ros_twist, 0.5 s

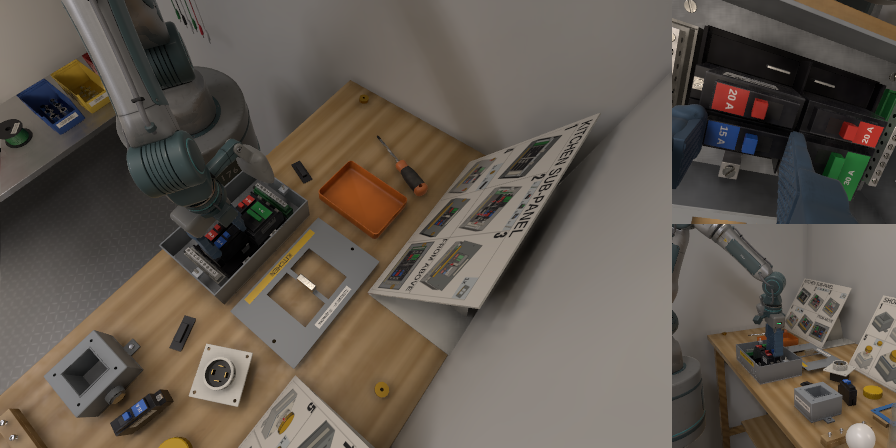R 419 -153 81, -1 15 -99, -4 99 16, 55. Base. Camera 781 -261 713, -30 34 -89, 76 65 -1

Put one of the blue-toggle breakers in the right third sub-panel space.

twist: {linear: {x: -0.001, y: -0.001, z: 0.005}, angular: {x: 0.01, y: 0.01, z: 0.00}}
gripper: {position: 0.070}
cmd_vel: {linear: {x: 0.000, y: 0.000}, angular: {z: 0.000}}
